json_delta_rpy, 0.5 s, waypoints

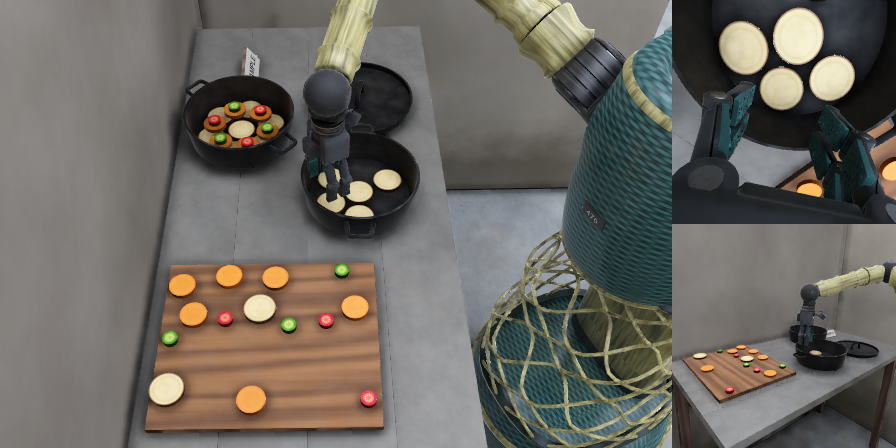R 590 -342 910, 0 1 -100, -8 100 1, 68. Base. Camera 993 575 1993, -26 -57 -78, -91 42 0

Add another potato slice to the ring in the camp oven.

{"arm": {"position": {"x": 87.9, "y": 68.0, "z": 19.2}, "rotation": {"roll": -0.1, "pitch": 0.2, "yaw": 11.0}}}
